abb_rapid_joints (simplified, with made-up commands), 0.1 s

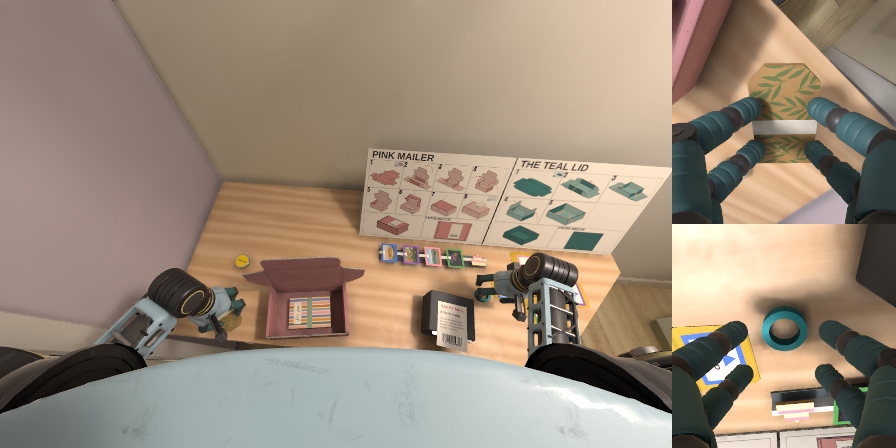R joints -17 15 26 95 22 -82 -102, 305 -454 55, 7 -2 -100, 21 98 0, 49, tips 18 -33 132, 19 32 131, -19 32 131, -19 -32 131. L joints -38 40 -6 132 24 -83 -24, 236 282 122, 4 3 -100, -59 81 0, 31, tips 19 24 130, 19 -23 130, -19 -22 131, -19 24 131. Torso joints 872. Base. Head 0 60. Camera 116 0 775, 50 0 -87, 0 -100 0
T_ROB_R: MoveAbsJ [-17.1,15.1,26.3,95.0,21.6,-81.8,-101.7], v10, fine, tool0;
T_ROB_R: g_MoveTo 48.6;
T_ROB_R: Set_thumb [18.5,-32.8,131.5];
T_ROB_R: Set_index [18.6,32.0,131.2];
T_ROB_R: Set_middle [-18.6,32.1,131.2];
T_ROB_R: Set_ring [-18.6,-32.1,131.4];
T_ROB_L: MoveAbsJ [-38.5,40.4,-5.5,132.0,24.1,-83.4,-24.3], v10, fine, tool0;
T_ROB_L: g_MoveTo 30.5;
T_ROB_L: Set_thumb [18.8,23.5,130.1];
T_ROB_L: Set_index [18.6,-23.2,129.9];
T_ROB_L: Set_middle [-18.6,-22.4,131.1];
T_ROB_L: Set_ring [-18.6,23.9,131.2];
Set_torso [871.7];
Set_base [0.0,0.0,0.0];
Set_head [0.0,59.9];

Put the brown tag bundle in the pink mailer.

T_ROB_R: g_MoveTo 48.5;
T_ROB_R: Set_thumb [18.5,-32.7,131.6];
T_ROB_R: Set_index [18.6,31.9,131.2];
T_ROB_R: Set_middle [-18.6,32.5,131.6];
T_ROB_R: Set_ring [-18.6,-32.4,131.4];
T_ROB_L: MoveAbsJ [-25.1,40.6,-25.3,132.0,18.7,-88.4,-36.3], v800, fine, tool0;
T_ROB_L: g_MoveTo 15.6;
T_ROB_L: Set_thumb [18.8,13.9,127.4];
T_ROB_L: Set_index [18.6,-8.2,125.0];
T_ROB_L: Set_middle [-18.6,-1.6,123.1];
T_ROB_L: Set_ring [-18.6,3.0,124.2];
